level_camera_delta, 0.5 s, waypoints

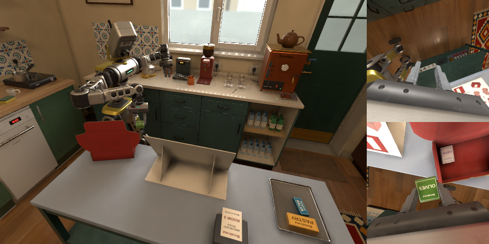R -252 609 925, 3 97 -23, -99 0 -15, 49. L -116 476 1431, 13 98 -18, 70 -22 -68, 36. Base. Camera 800, 1 54 84, 100 -3 0

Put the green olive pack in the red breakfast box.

R500500501499499500498 L499500501 B467500501
